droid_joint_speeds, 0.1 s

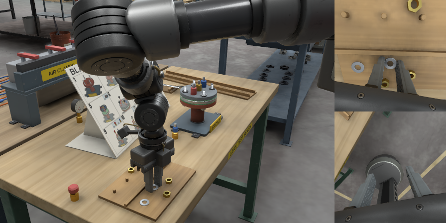R joints 130 48 -121 127 -75 21 0, 426 -329 318, 0 0 -100, -27 -96 0, 57. L joints 82 66 -121 113 -55 -17 -35, 361 444 20, 0 0 -100, 23 -97 0, 22. Torso joints 814. Base. Camera -201 807 541, 73 -53 -42, -59 -81 0

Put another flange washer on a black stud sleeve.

[0.00, 0.01, 0.00, 0.01, 0.00, 0.00, 0.00, 0.48, 0.26, 0.09, 0.08, 0.27, -0.34, 0.06, 0.21, 0.84, 0.001, 0.000, 0.000, 0.00]
